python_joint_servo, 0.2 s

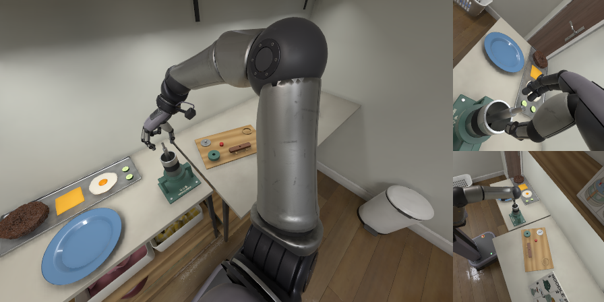R joints 160 21 -4 94 22 -59 -88, 486 -188 249, -2 2 -100, 41 91 1, 45, tips 13 11 104, 20 68 105, 5 68 106, -8 34 56. Torso joints 694. Base. Head -49 47. Camera 103 -62 586, 45 -51 -73, -75 -66 0
arm.servo_j([2.797, 0.372, -0.065, 1.637, 0.375, -1.025, -1.533])
arm.gripper.move(0.045)
arm.move_thumb(0.013, 0.011, 0.104)
arm.move_index(0.020, 0.068, 0.105)
arm.move_middle(0.005, 0.068, 0.106)
arm.move_ring(-0.008, 0.034, 0.056)
torso.move(0.694)
base.move(0.000, 0.000, 0.000)
head.move(-0.851, 0.821)

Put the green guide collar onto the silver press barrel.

arm.servo_j([2.859, 0.354, -0.103, 1.599, 0.376, -1.079, -1.454])
arm.gripper.move(0.071)
arm.move_thumb(0.013, -0.003, 0.104)
arm.move_index(0.020, 0.081, 0.105)
arm.move_middle(0.005, 0.081, 0.105)
